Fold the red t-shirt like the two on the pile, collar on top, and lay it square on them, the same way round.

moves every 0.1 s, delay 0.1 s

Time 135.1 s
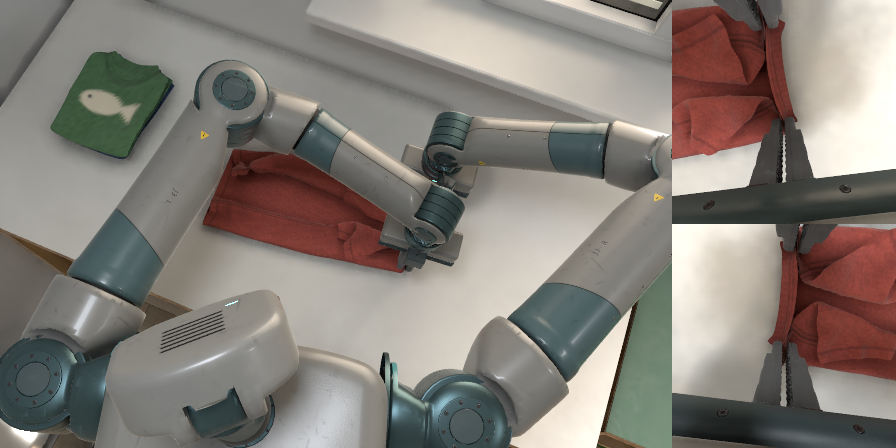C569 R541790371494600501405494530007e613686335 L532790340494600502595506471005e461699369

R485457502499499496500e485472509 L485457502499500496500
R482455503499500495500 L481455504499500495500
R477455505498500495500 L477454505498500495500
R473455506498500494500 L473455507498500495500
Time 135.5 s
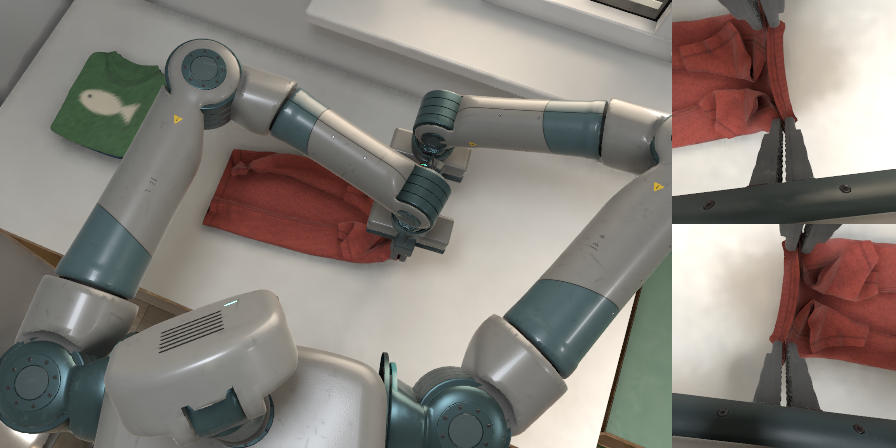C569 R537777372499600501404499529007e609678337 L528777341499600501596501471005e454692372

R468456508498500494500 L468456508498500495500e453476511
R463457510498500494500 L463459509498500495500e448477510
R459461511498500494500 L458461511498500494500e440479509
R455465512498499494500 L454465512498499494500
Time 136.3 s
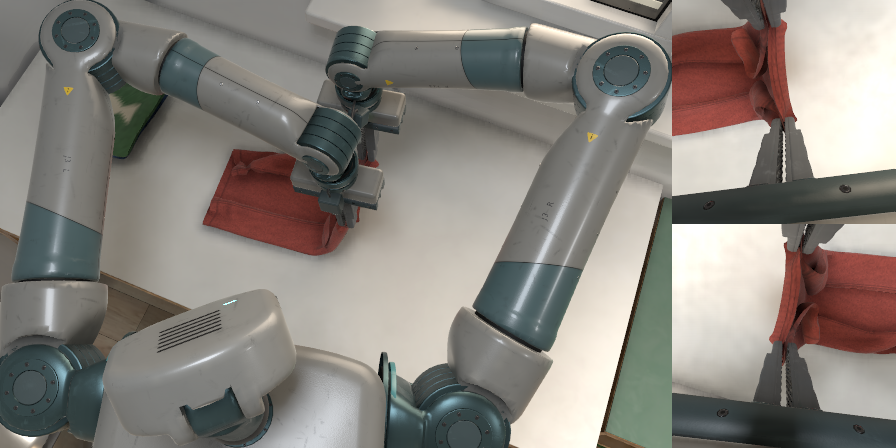C569 R512754379513599496405513528007e581661352 L503754348513599497595487472005e418679378

R444492516498500493500 L444492516498500493500
R444497516499500493500 L444497516498500494500
R445503515499500494500 L445503515498500494500
R446509515499499494500 L447509515498500494500
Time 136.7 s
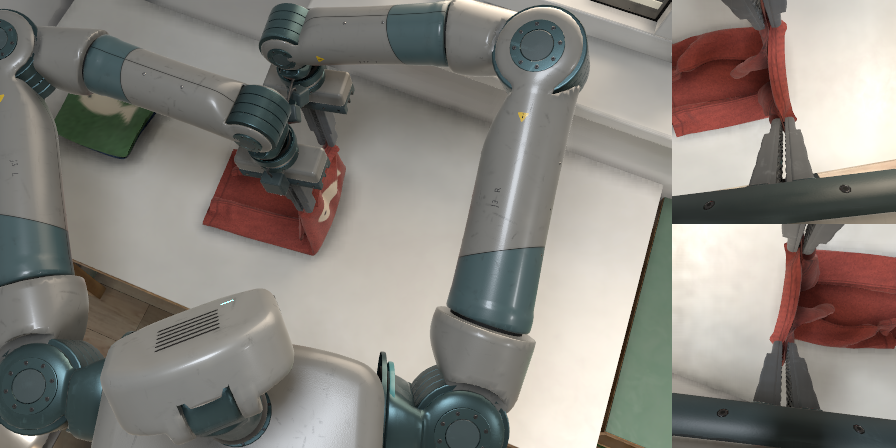C569 R495752385520598493406521528006e559658360 L485752354520598494594479472005e392682376

R449515514498499494500 L449515514498499494500
R452520513499499494500 L452520513498499494500
R456526512499500494500 L455525512498499494500e439529471
R460529511499500494500 L459529511498500495500e445529471
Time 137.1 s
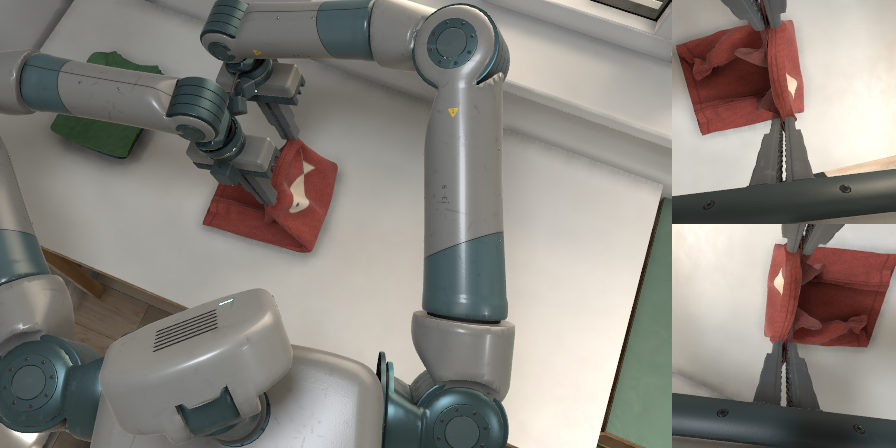C569 R480755389526596491408528527006e538664365 L471756358527596493592472473005e369689369

R465532510499500494500 L464533510498500495500
R469534508499499494500 L469535509499500495500
R474535507500499495500 L473536507499500495500
R477536505500499495500 L477536505499500495500
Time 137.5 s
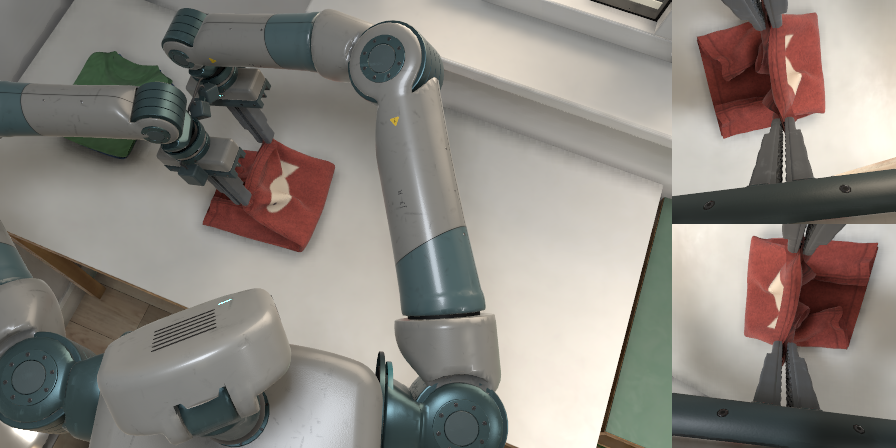C569 R467767393534594489410535526006e519674366 L458767362533594490590465474005e353699360

R482535504500500496500 L481534504499500495500e475523478
R485534503499500496500 L485533503499500496500e481521482
R489531502500500496500 L488531503499499496500e486517485
R492528501500499497500e480535497 L492528502
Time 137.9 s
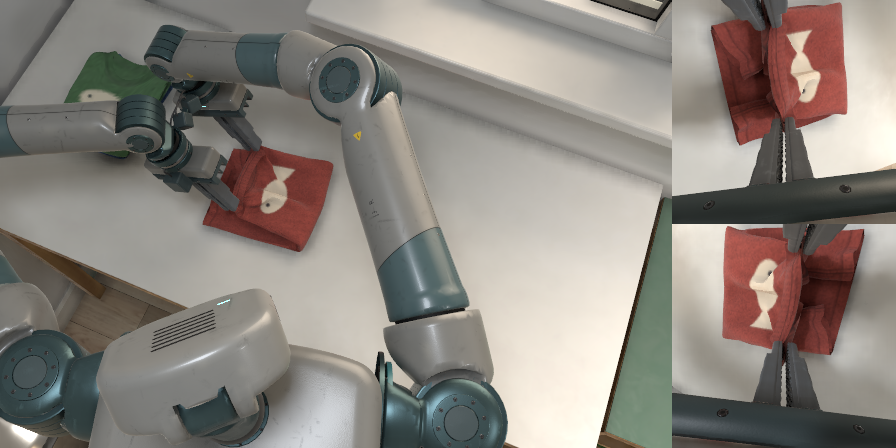C569 R461777395538592488412540525006e507684366 L452777364538592489588461474005e344706353

R496519500500499498500e488530499 L495520500
Re494521500 L498511499500500499500
L500504499
hold
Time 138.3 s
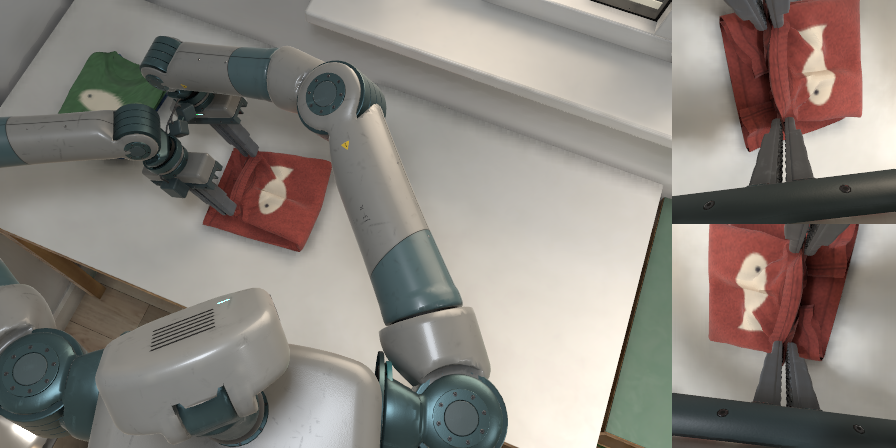C569 R459784395541591488413542525006e502693365 L450785364540591488587458475005e342710350

hold
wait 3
L502499499
R503500499 L503499499
hold
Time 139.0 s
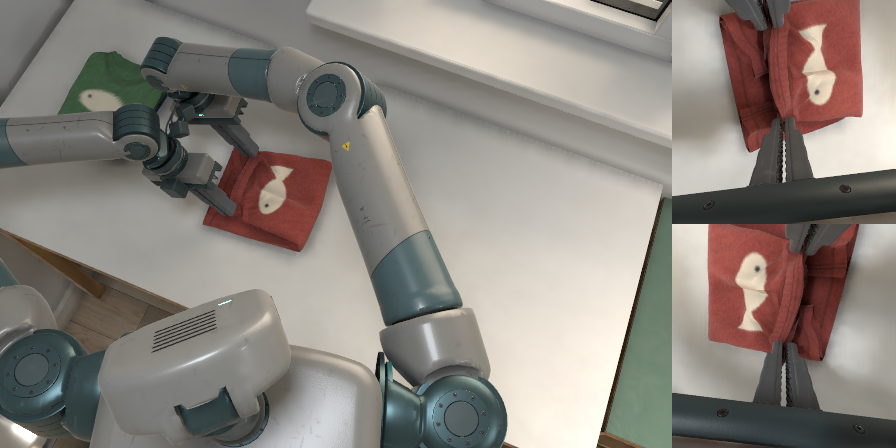C569 R459784395541591488413542525006e502694365 L449785364541591488587458475005e342711350

hold
hold
hold
hold
R498498498500500499500 L498498499500500498500
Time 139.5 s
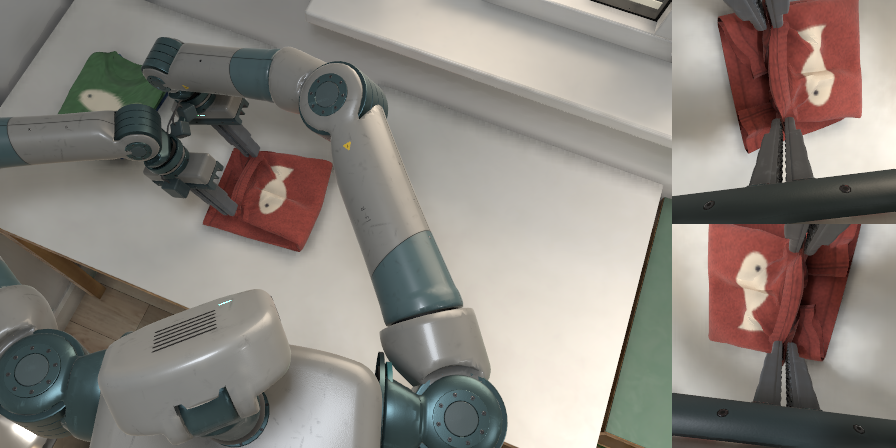C569 R459784395541591488413542525006e503694365 L450785364541591488587458475005e342711350

R496497498500500497500 L495497498499500497500
R493496498499501496500 L493496498499500496500
R493496499499501495534 L493496498499500496535
R494496500 L494496499499500497500
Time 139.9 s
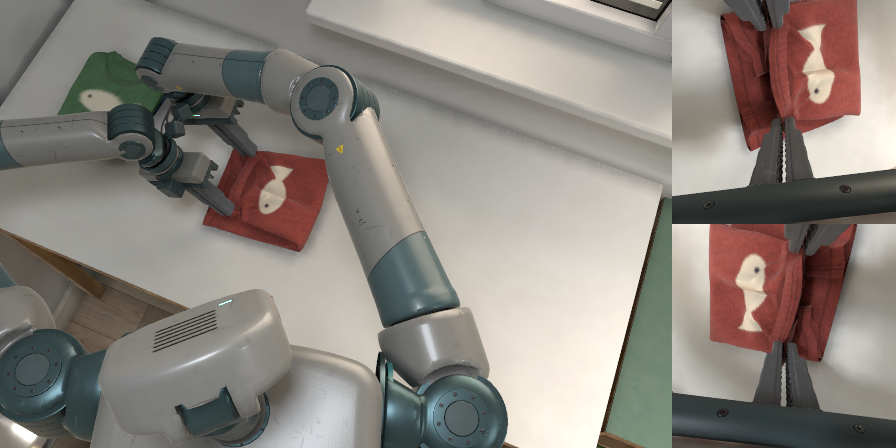C569 R458784395543589487414545525006e500694364 L448784364543589488586455475005e340711348

R496496500500500499540 L496496500499500499540
R496495500502500503524 L496494500500500503520
R495493501503500508516 L495493501502500508506
R493491502504500513500 L494491501504500513500
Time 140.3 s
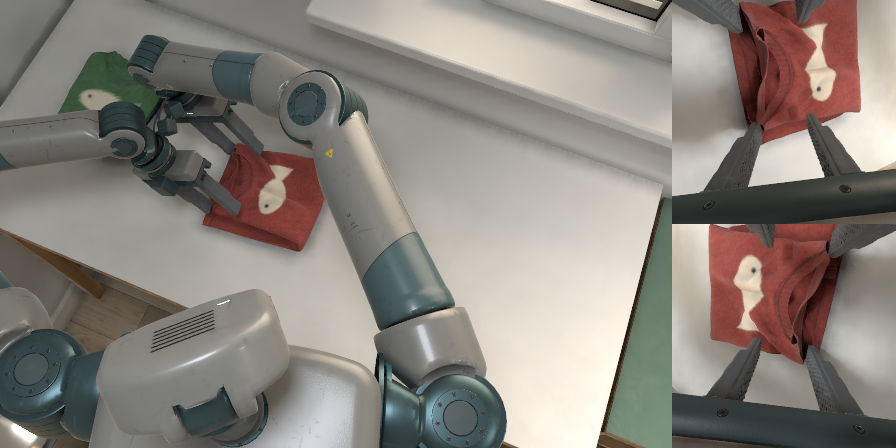C569 R456783395544589487415545525062e496695363 L446783364544589487586454476062e338711346

R493491502505500517500 L493491501505500517500
R494491501506500520500 L494492501506500520500
R496493500506500521500 L495493501506500521500
R498494500506500521500 L497495501506500521500
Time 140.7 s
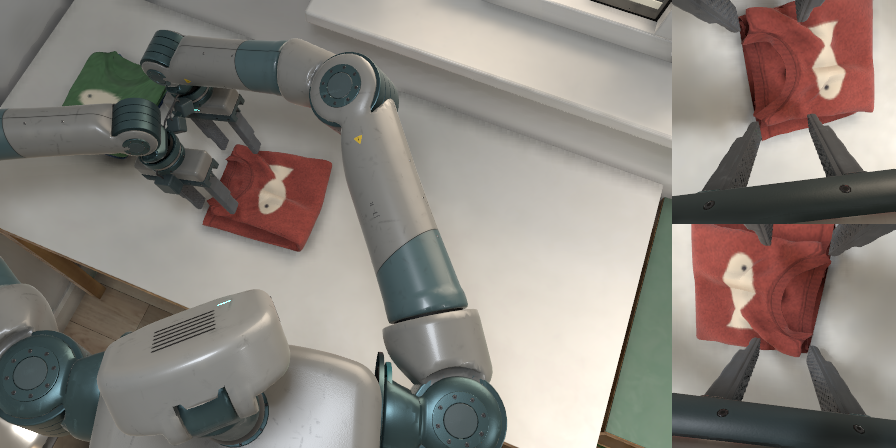C569 R454781396527596493408528527062e507690366 L444780365527596492592471474062e343706352

R499495499505500519500 L499496501506500519500
R500496499504500514500 L499497500505500514500
hold
hold
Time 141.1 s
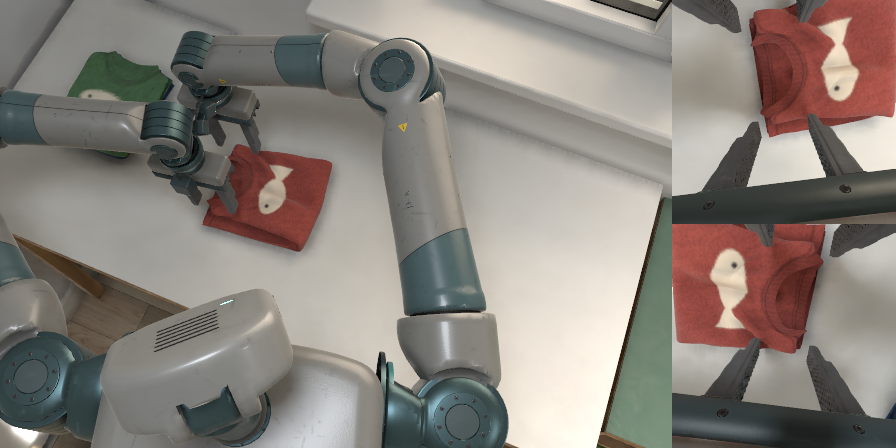C569 R453780397509600498404509528062e522686369 L444779366509600498596491473062e354701360

L500499499
hold
hold
hold
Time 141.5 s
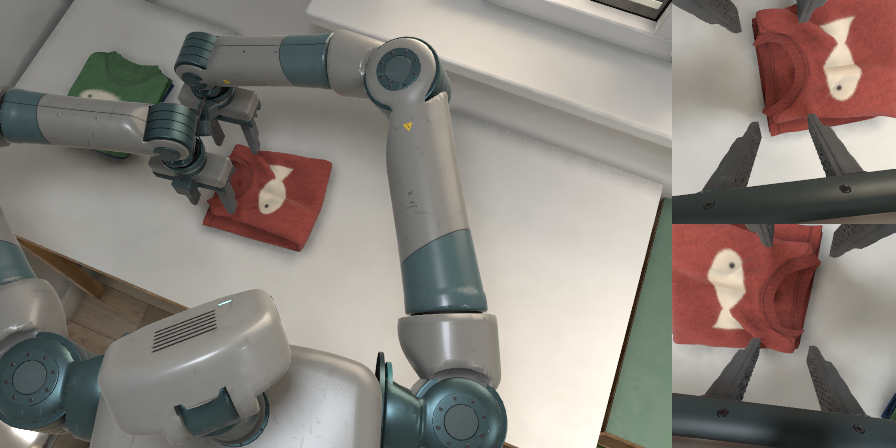C569 R453779397507600499404507528062e524686369 L443779366507600498596493472062e355701362

hold
R502499498 L502499499
R504499498 L504499498 B501501503
R508499498500501500500 L507499498500501500500 B501501505
R512499498500502500500 L510500498500502500500e512497507 B502502508
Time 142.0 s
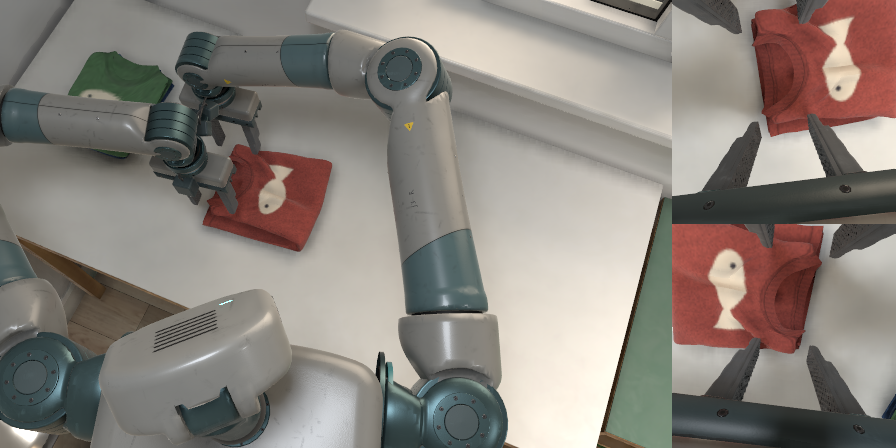C569 R453779396507600499404507528062e524686369 L443779366507600498596493473062e355701362

R517499497500503500500 L514500498500503500500e515497509 B503503510
R521499496500503500500 L518499498500503500500e519498511 B504504513
R525499497500504500500 L521499498500504500500 B504504515
R528499495500504500500 L524499497500505500500 B504505517
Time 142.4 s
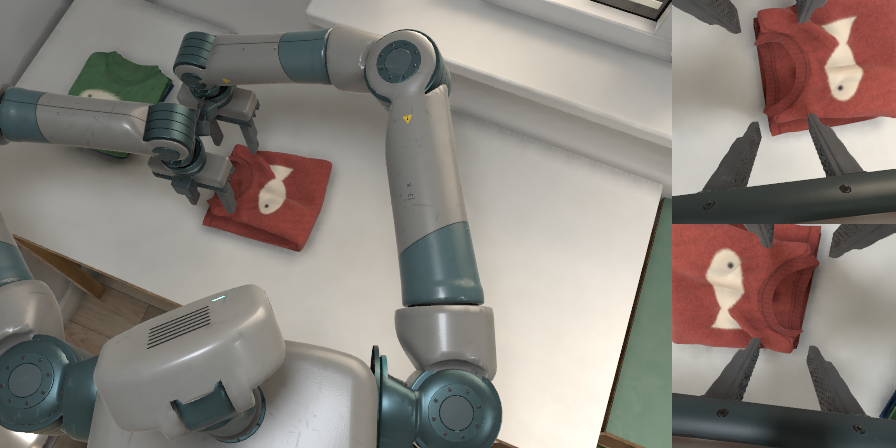C569 R452779397507600499404507528062e524685372 L443779366507600498596493473062e355700362

R532499495500505500500 L527499496500505500500 B505506519
R535499494500505500500 L529499496500505500500 B505506521
R537499495499506500500 L530499496500505500500 B506506522
R540500494499506500500 L533499496500506500500 B506507523
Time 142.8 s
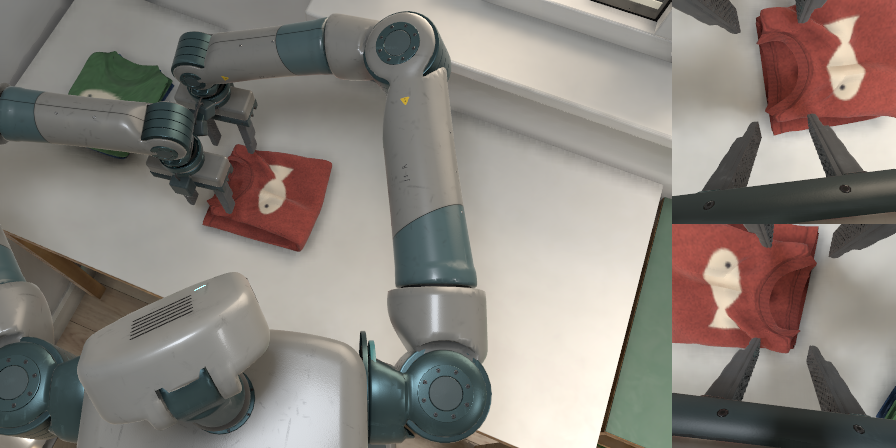C569 R451779397507600499404507527062e524683378 L442779366507600498596493474062e354700362

R541499494500506500500 L534499496500507500500 B506507523
R541499494500506500500 L535499496500507500500 B506507524
R542498493500507500500 L535499496500507500500 B506507524
R542499494500507500500 L535499496500506500500 B506507524
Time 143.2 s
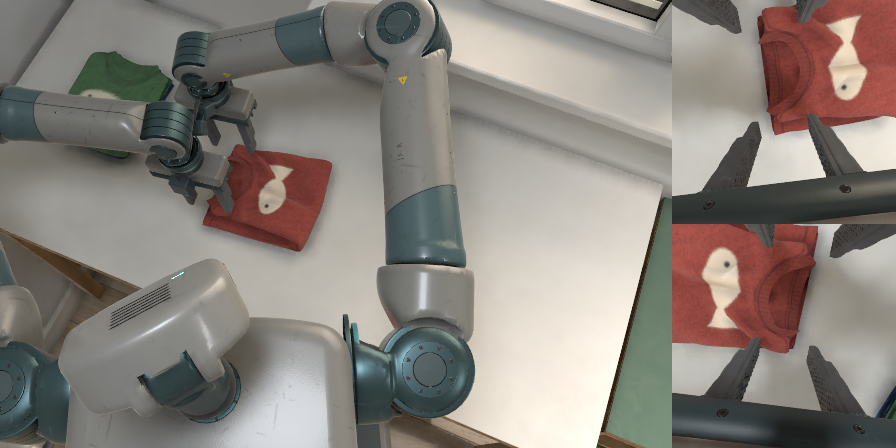C569 R451779397507600499404507527062e524681384 L442779366507600498596493473062e354701363

R541499494500506500500e535493497 L534499496500506500500 B506506523
R539499494500506500500e533494497 L532499496500506500500 B506506522
R537499494499506500500 L531499496500506500500 B505506521
R535499494499505499500 L529499496500505500500e528499513 B505506519
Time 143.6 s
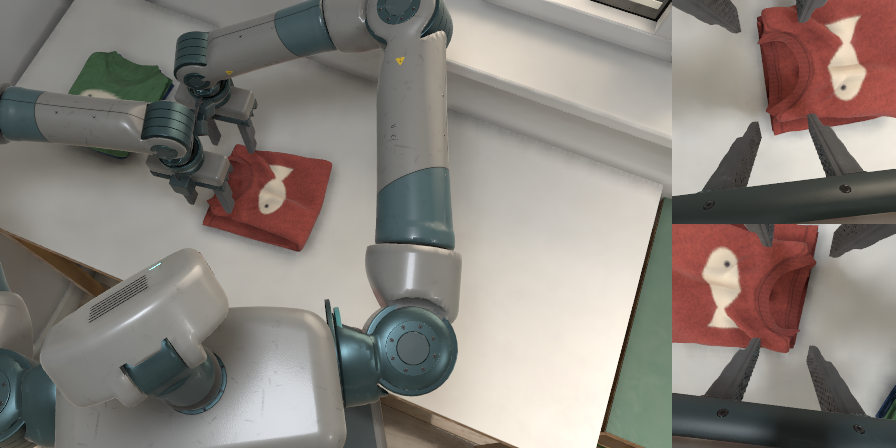C569 R451779397506600499404506527062e525679390 L442779366507600498596493474062e354702363

R532499495500505499500 L527499497500505500500 B504505517
R529499496500504499500 L524499497500504500500 B504504516
R525499496500504500500 L521500498501504499500 B504504514
R521499496500503500500 L518499498501503499500 B503503511
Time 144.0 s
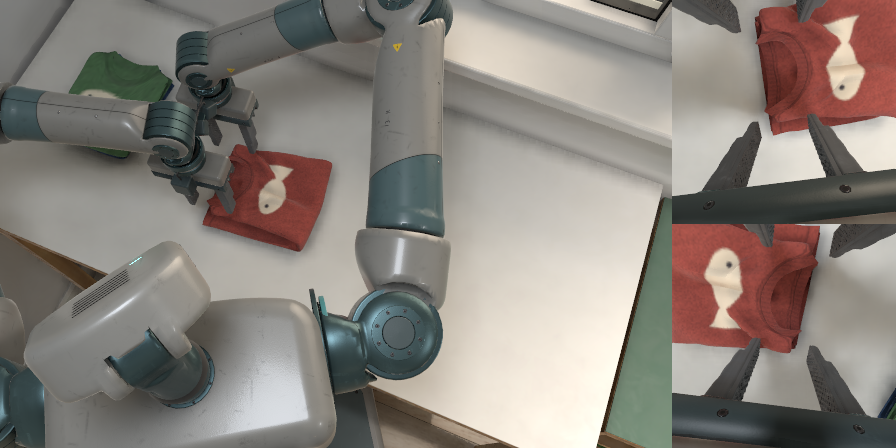C569 R452779397507600499404507527062e525677394 L442779366506600497596493473062e355701363

R516499497500503500500 L513500498500503499500 B502502508
R512499497 L510499498500502500500 B501502506
R508499498 L507499498
hold
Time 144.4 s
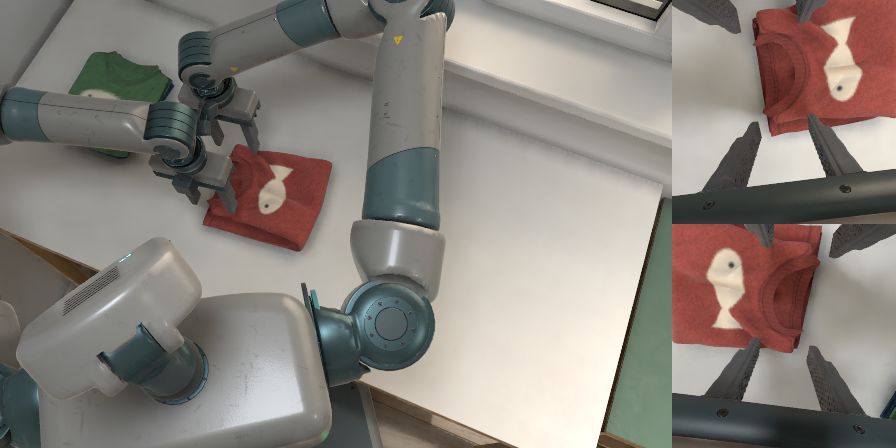C569 R453779397507600499404507528062e526677396 L443779366507600498596493473062e355702363

R502499499
hold
hold
hold
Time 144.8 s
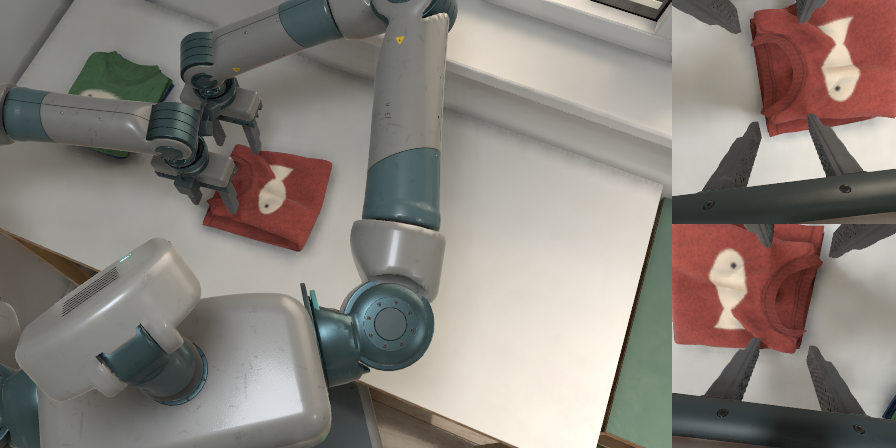C569 R453779396507600498404507528062e526677396 L444779366507600498596493472062e356702363

R504501498500498500497 L504501498500500500497
R507503497500495501495 L508503497500500501500
R511507496500493501500 L512507497501501501497
R512511495500491502497 L513510497501501502495
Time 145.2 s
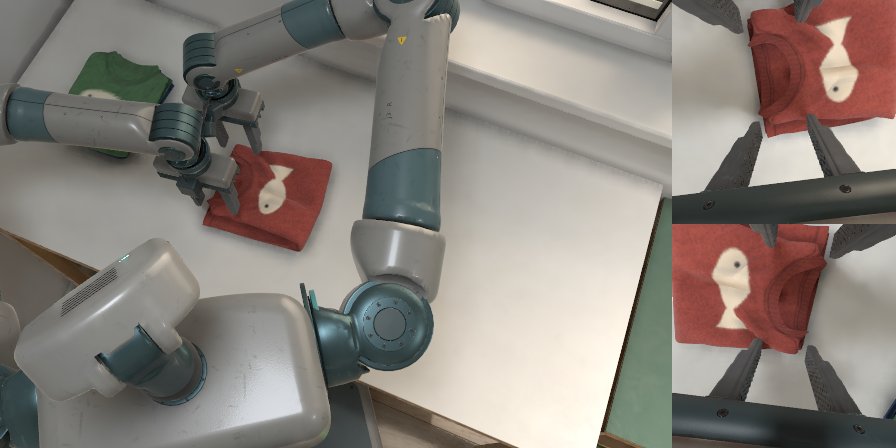C569 R454780396507600499404507526057e527677396 L445780365507600498596493472059e357702364

R511514496500490502500 L511514497
R509517496500490502500 L509517497501501502500
R506518497500490502500 L506518498
R503517498501491501500 L504517498
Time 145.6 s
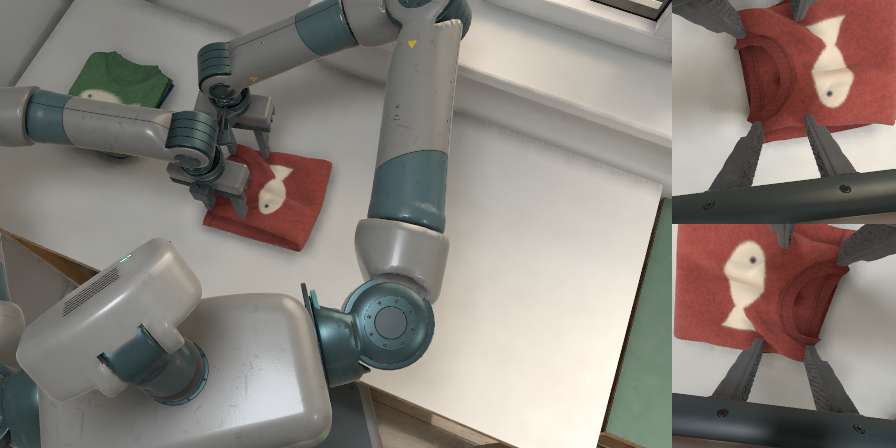C569 R458785395505600499401505515054e531680396 L449785365504600499596495471054e362705365

R502512498501494501500 L502512498
hold
R500502498
hold
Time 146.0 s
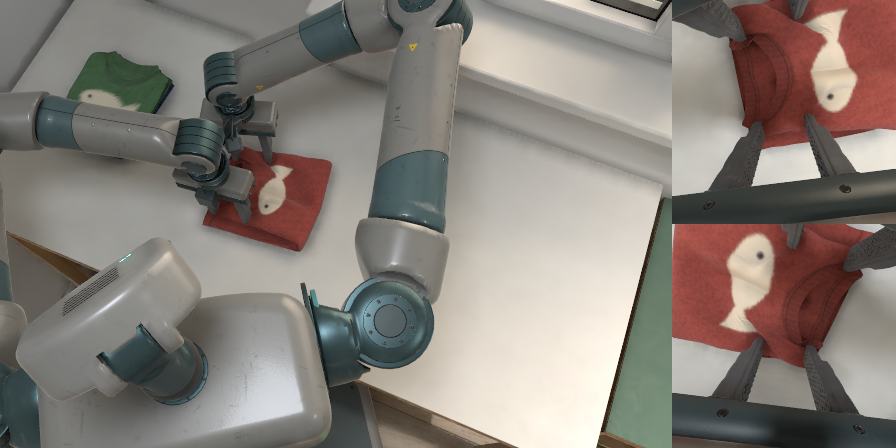C569 R459789395504600500400504509054e532683396 L450789364504600499596496471054e364708366

hold
hold
hold
R498499499 L498499499
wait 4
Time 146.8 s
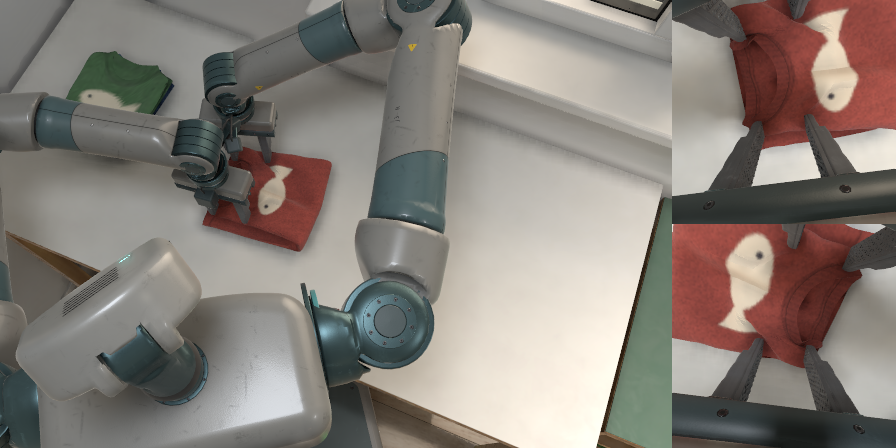C569 R458789395503600500400503509054e532683396 L449789364504600499596496471054e363708366

hold
R500501499 L500501499
R500502499 L500502499
R500503499 L500503499
R500504499 L500503499
R500504499 L500503499
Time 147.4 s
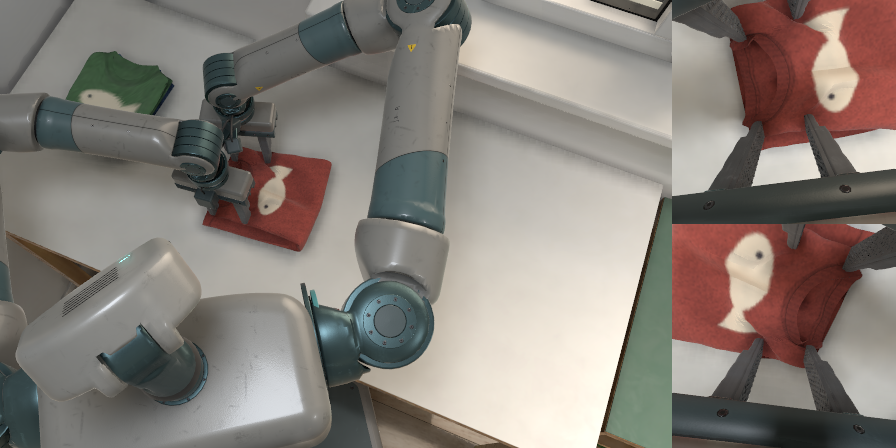C569 R458789395503600500400503509054e532684396 L449789364504600499596496471054e363708366

R500504499 L500504499
R499504499 L500504499
R499504499 L500504499
L500503499
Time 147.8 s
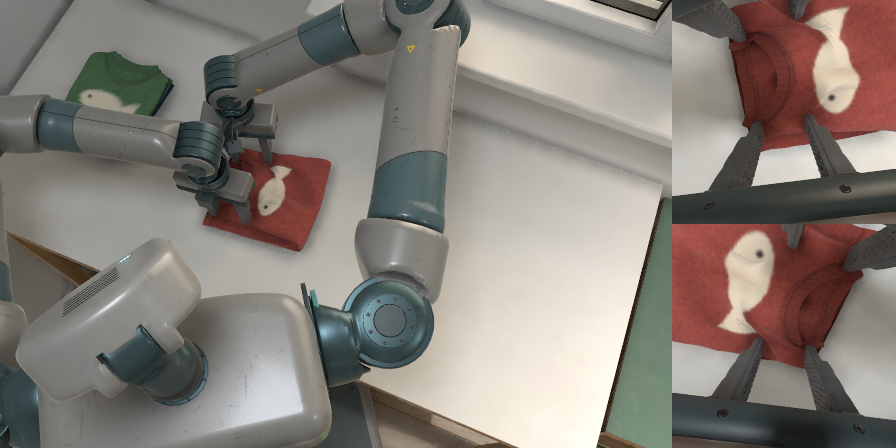C569 R458791395503600500400503509054e532685396 L449791364504600499596496471054e363709366

R500502499 L500503499
hold
hold
hold
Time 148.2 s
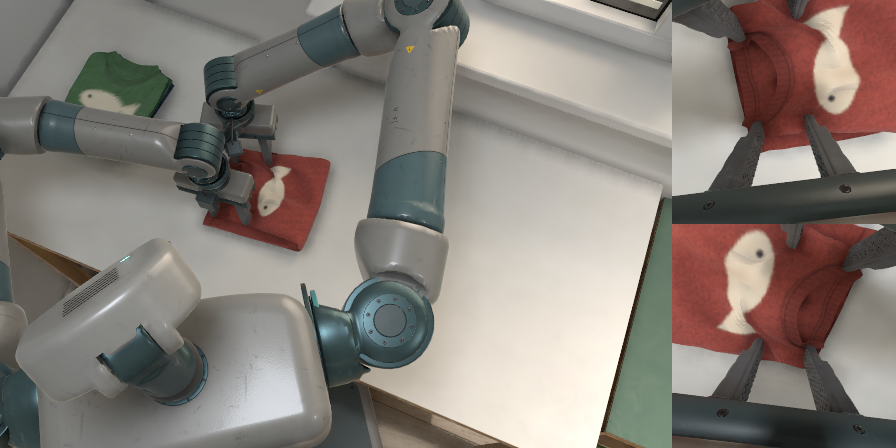C569 R458791395503600500400503509054e532685396 L449792364504600499596496471054e364710365

hold
hold
R500501499 L499502499
R500502499
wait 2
R500502499
L500502499
hold
R501502499500500500495 L501502499500500500495
R502502499 L502502498
R503502499500500500490 L503502498500500500495
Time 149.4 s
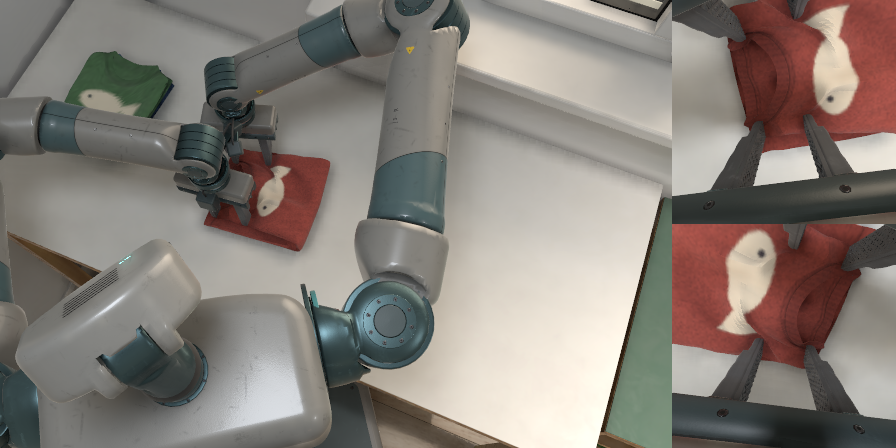C569 R458792395503600500400503509053e532686396 L449792364504600499596496471050e364710365

R504502498500500500495 L503502498
R504502498500500500497 L503502498500500500496
R504502498 L503501498
R504502499500500500496 L504502498500500500495
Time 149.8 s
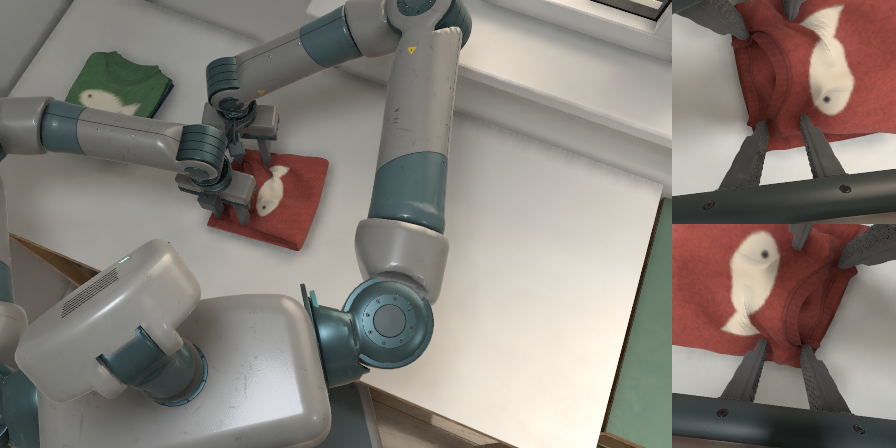C569 R459792395503600500400503509044e533686396 L450792364504600499596496471042e365710366

R505503499 L504502498
R505503499500500499495 L504502498500500500495
R505502498 L504501498
R504502498500500499495 L504502498499500500495
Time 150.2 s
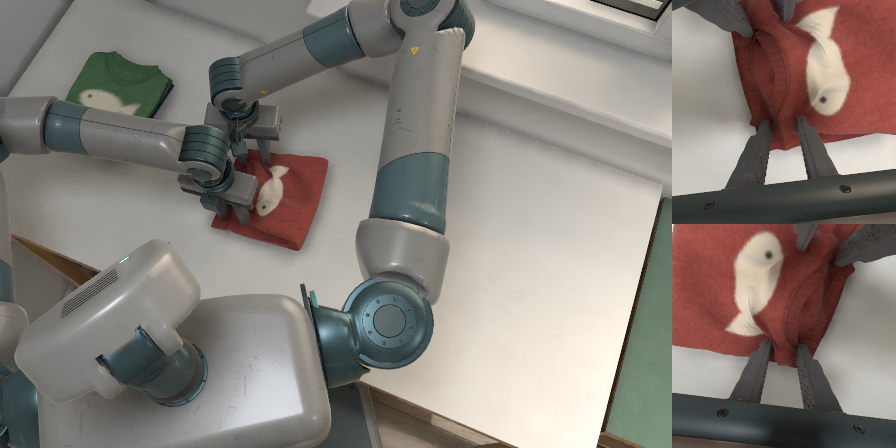C569 R460792395503600500400503509034e534686396 L451792364503600500596497471034e366710366

R504503498 L504502498
R504503498500500500495 L503502498499500500495
R505502498 L503502497
R505502499500500500494 L504502497500500500495
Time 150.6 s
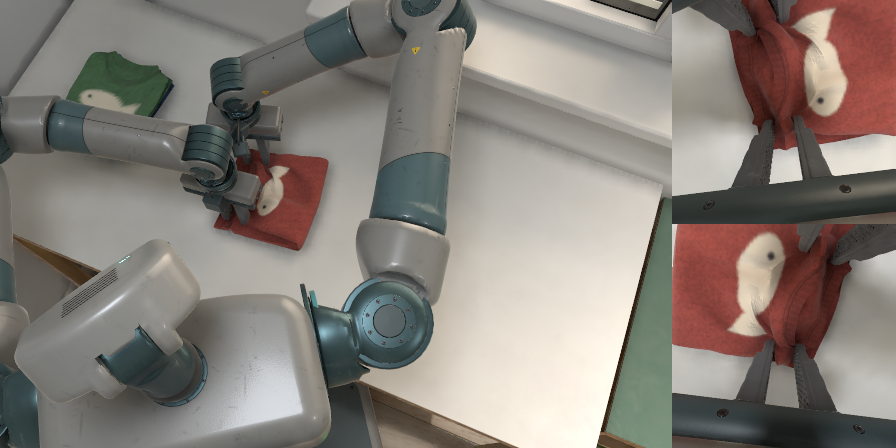C569 R461792395503600500400503509027e534685396 L452792364503600499596497471026e367710367

R506503499 L505502497
R505503499500500499490 L504502497500500499490
R505502499500500499490 L503502497500500499490
R503502499500500499492 L502502497500500499492
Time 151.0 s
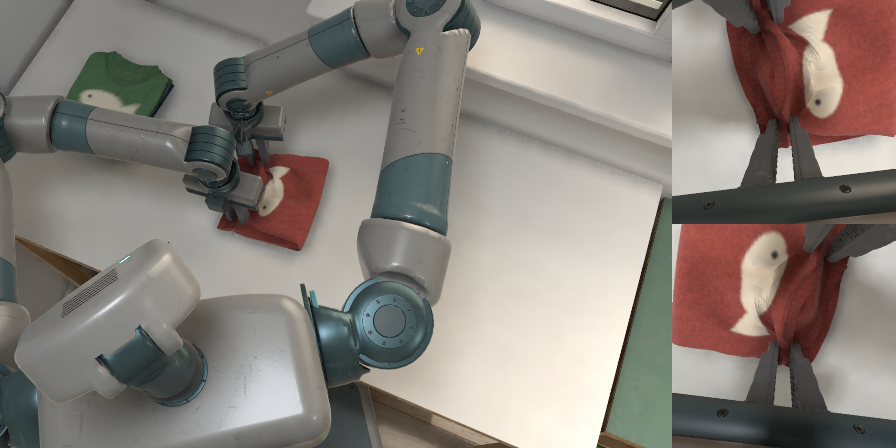C569 R462792394503600500400503509015e536686396 L453791363503600499596497471015e368710367

R502502499500500500492 L501502498500500500492
R502503499500500500495 L501502498499500500494
R502503499500500500495 L500502498499500500494
L500502498499501500495
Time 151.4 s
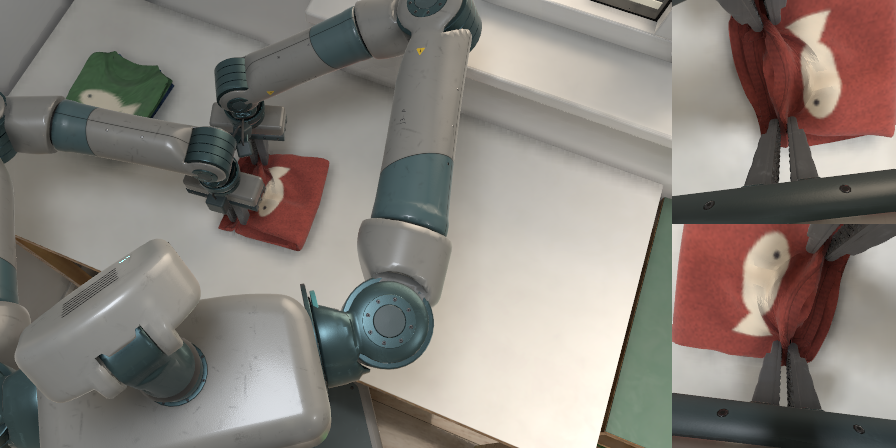C569 R462792394503600500400503509008e536686395 L453791363503600500596497471011e368710367

R501502499
hold
L500502498500500500500
hold
hold
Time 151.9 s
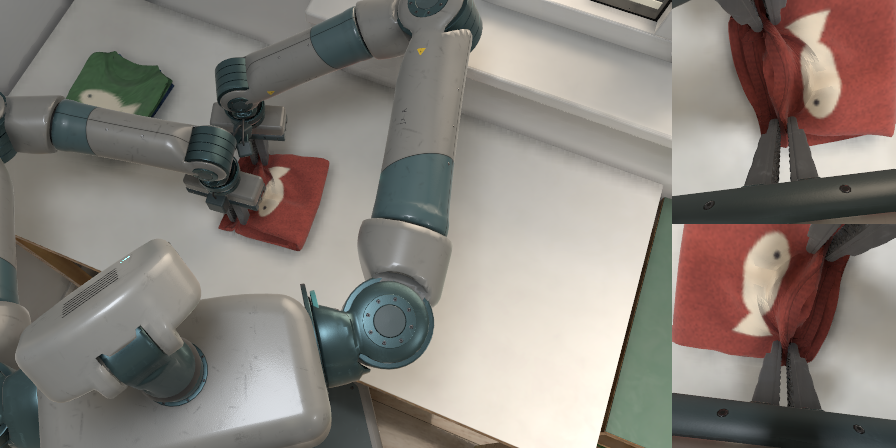C569 R462792394503600500400503508008e536686395 L454791363503600499596497471011e368710367

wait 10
R501498499 L500498498
R501493499 L500493498
R501487499 L500487498
R501482499 L500482498
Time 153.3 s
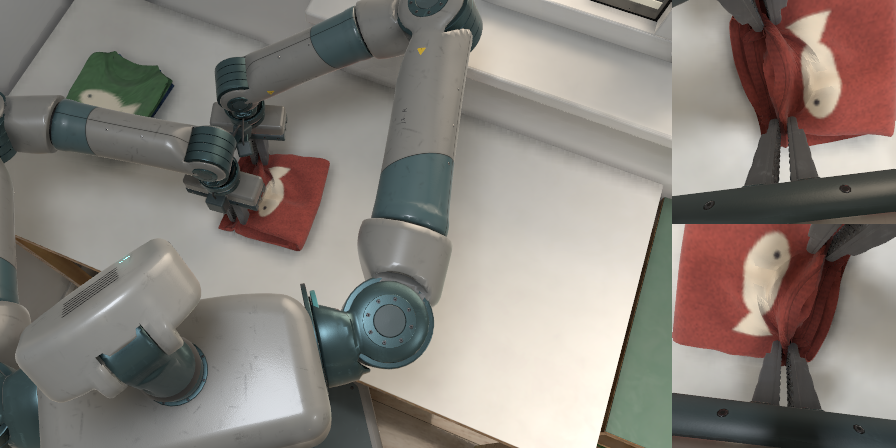C569 R463791394503600500400503508008e536685395 L453791363503600500596497471010e368710367

R500478499 L500478498500500501500
R500476499 L500477499
R500476499500501501500 L500477499
R499477499 L500478499500501501500
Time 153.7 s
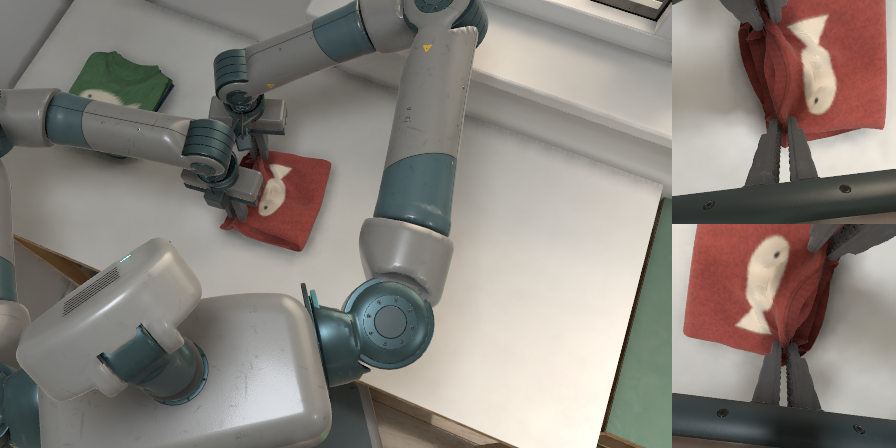C569 R463785394503600500400503509008e538682395 L454785363503600499596497471010e368706367

R499479499 L500480499
R500483499 L500482499
R500488499 L499488499500500501500
hold
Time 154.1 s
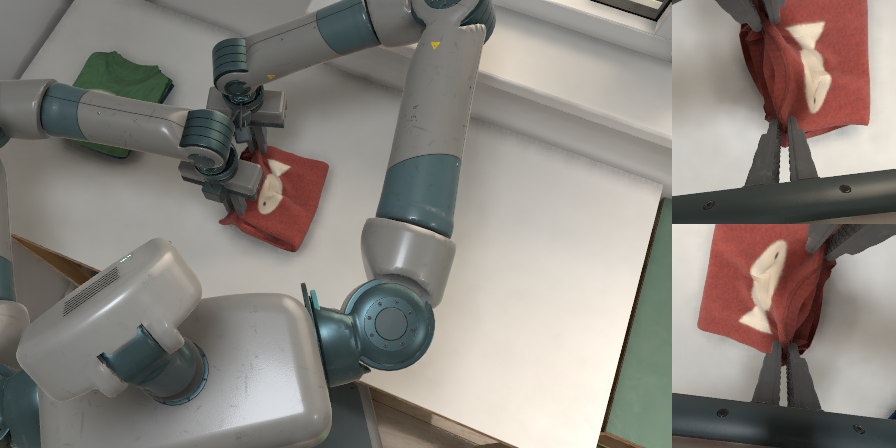C569 R463779394502600500400502509008e540678394 L454779363502600499595498470010e368702368

hold
hold
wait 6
R499495499500499500500 L500495499
R499490499 L500491499
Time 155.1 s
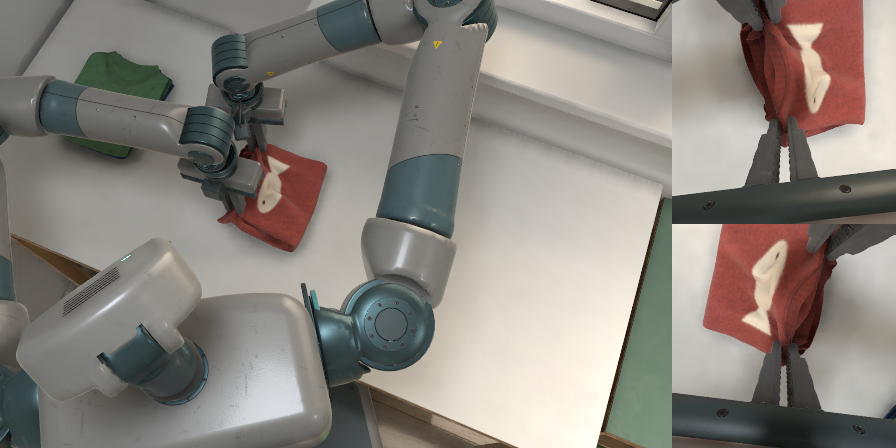C569 R463777394502600500400502509008e540677393 L454777363501600499596498470010e369701368

R499485499e501490498 L500486499
R500483498 L499484498
R500482498 L499483498
R499481499 L499482498
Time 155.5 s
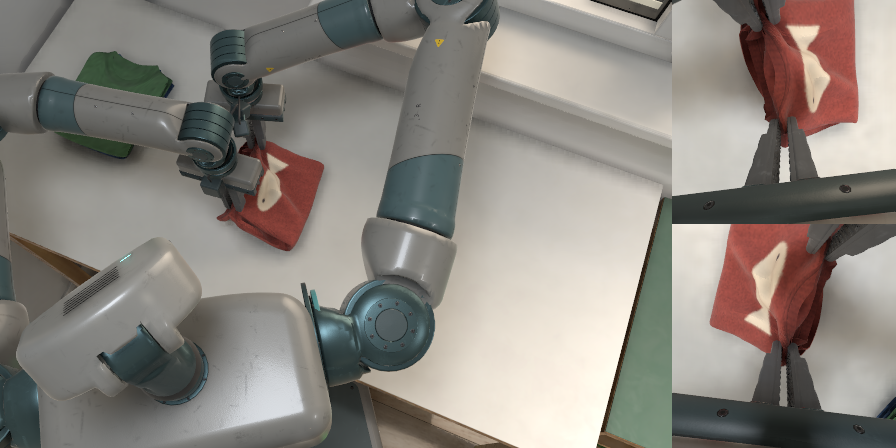C569 R463774394502600500400502509008e540675393 L454774363502600499596498470010e369698368

R499480499 L499480499
R499479499 L499479499
R499478499 L499478499
R499477499 L499477498
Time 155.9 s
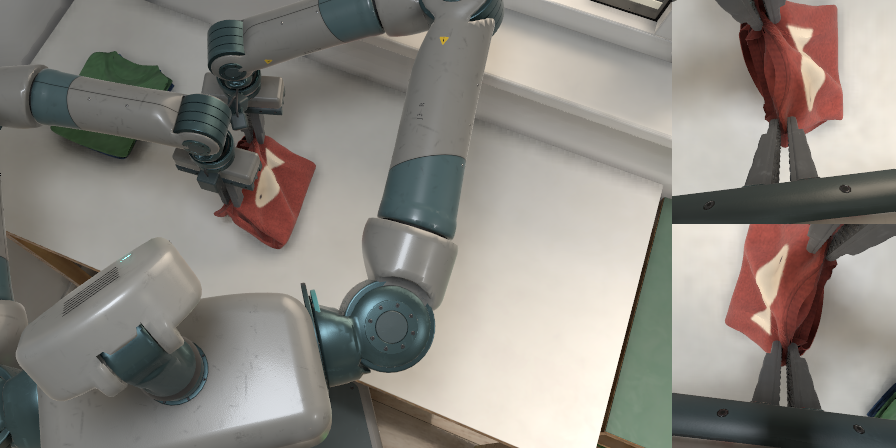C569 R463769394502600500400502509008e541671392 L454769363502600499596498470010e368695368

R499475499 L498475498
R499473499 L498474499
R498472499 L498473499
R497473499500500501500e500485495 L497473499
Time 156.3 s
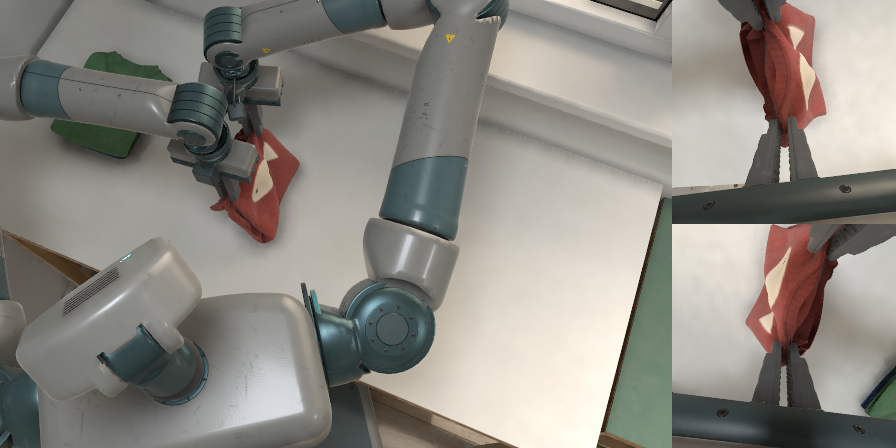C569 R463762394502600500400502509008e542667390 L453762363501600499596498470010e368690367

R495474500 L495474500
R493475500500501500500 L492475501500501500500
R492477501500503500500 L489477502500503500500
R490478501500505500500 L485478503500505501500
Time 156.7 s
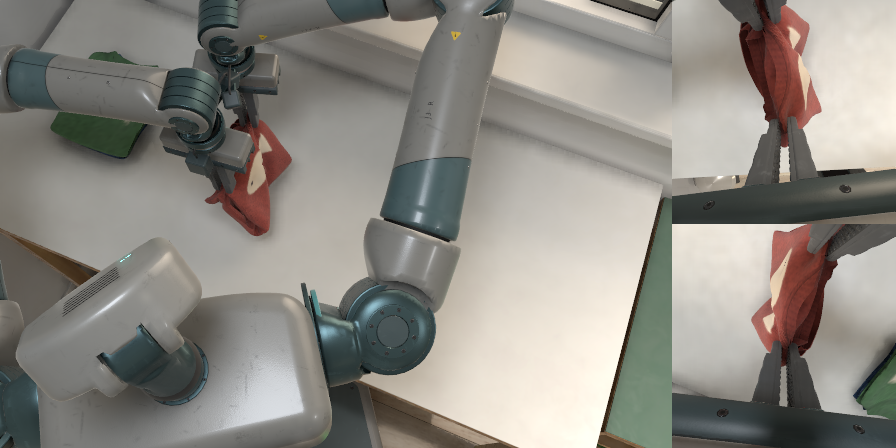C569 R462753395501600500400501509008e542662389 L452753363502600499595498470010e367685366

R490480501500507500500 L481479504500508501500
R490481501500510500500 L478481506500511501500
R488483502500512500500 L474484507500513500500
R485486503500513500500 L470487509500515500500
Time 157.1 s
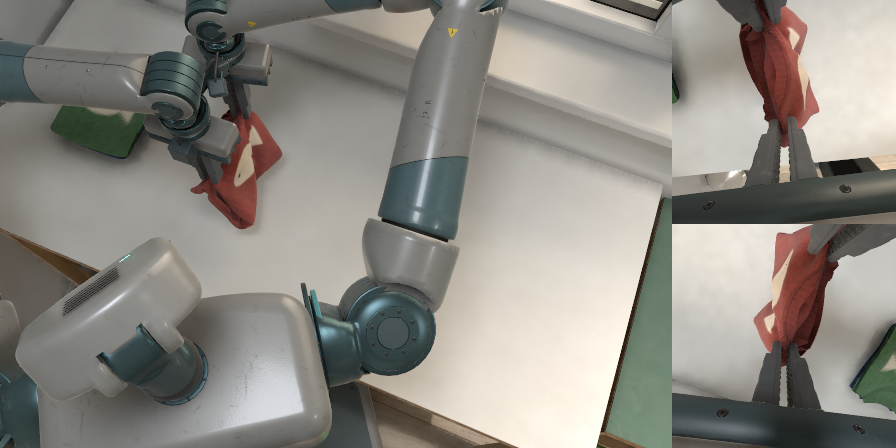C569 R459746395501600500401501516008e540659388 L447746365501600499593499463010e362681364

R481489503500514500500 L465489511500516500500
R477491504501516500500 L460491513500517501500e465501484
R474492504501518500500 L456493516500519501500e462504482
R471493504501519500500 L452493518500521501500e461505480
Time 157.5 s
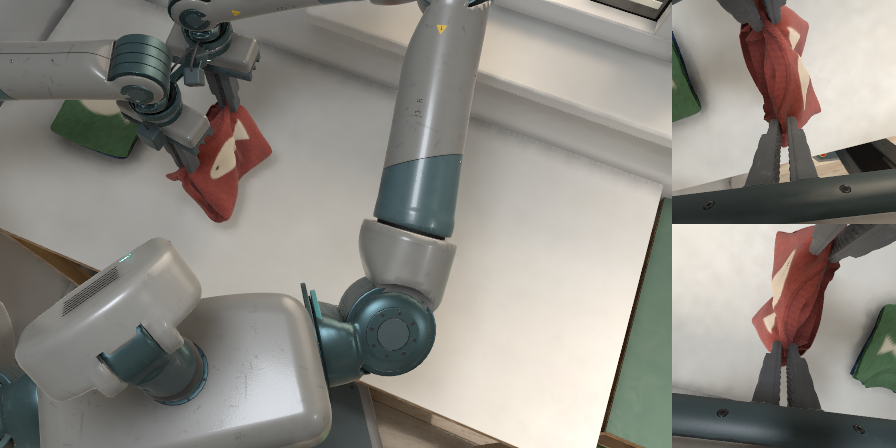C569 R454743396501600499404502528008e535656388 L439743368501600499587499450010e352681360

R470494503500521501500 L450495520500523500500e460507478
R468496503500522501500 L449496522501524500500e461508477
R468497501500523501500 L449497523501525500500e465510478
R468498501501524500500 L449498523501526501500
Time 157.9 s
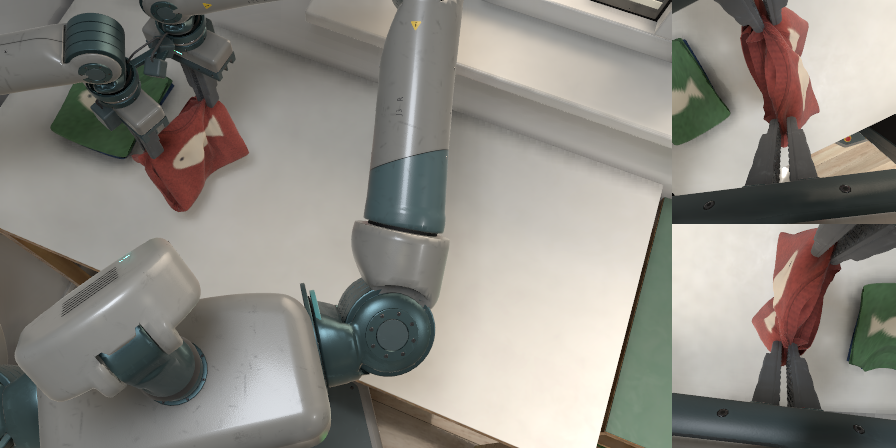C569 R444741398501600499414501550008e526654388 L422741375501600499571498430010e340682354

R469499500501524500500 L451499524500527501500
R468499499500524500500 L452500524500527501500
R467499499500523501500 L453499525501526501500
R465499499500523501500 L453499525501525501500
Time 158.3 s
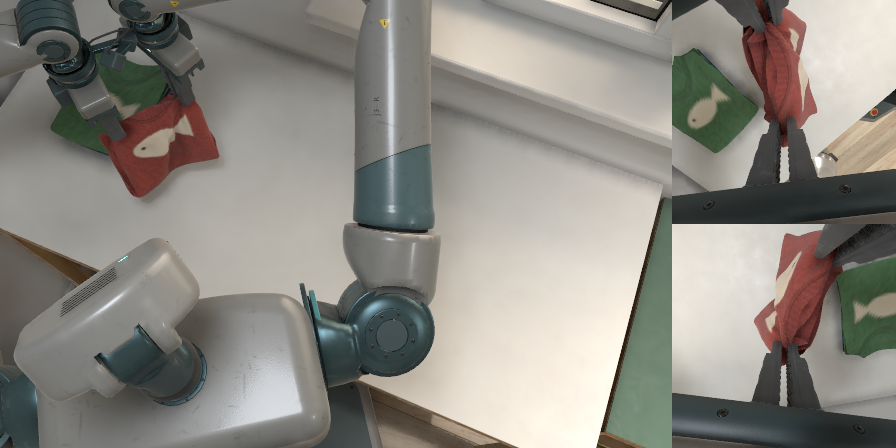C569 R434741399501600499429501571008e515652388 L406741383501600498548498412009e330686347

R463499499501522501500 L454499525501524500500
R463499499501521500500 L456499524500523500500
R463499499501521500500 L457499524501523500500
R464499498500521500500 L459499524501523501500
